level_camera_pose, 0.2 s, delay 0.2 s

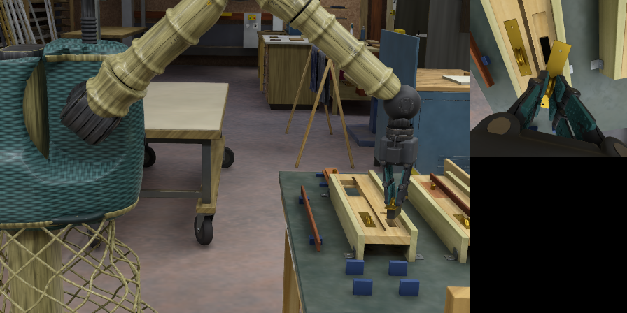R 400 466 1508, 1 100 0, 87 -1 -49, 13. Base. Camera 619, 0 24 97, 100 -2 0
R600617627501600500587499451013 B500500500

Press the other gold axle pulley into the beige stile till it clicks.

R601619638501600500600499495000
